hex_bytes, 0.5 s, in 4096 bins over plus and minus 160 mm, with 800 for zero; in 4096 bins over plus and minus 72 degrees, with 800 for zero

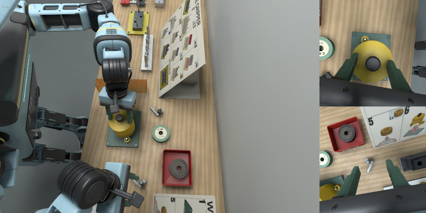R -61 592 9, 37 93 -4, -10 -1 -99, 54. L -129 655 251, -6 93 -35, -98 1 18, 60. Camera 777, 2 91 42, 100 -3 0

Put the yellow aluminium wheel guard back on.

8007FF80080080080081B8747FE3A68027F380174F
